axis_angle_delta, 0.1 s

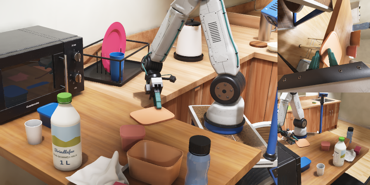R 530 -37 7, -5 79 -61, -4 60 80, 26. Camera 787 1521 732, -10 -92 -38, -99 10 2

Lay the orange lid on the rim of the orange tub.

position: 0.0 0.3 1.6; rotation: 1.00 0.09 0.00 4.5; gripper: 2.2
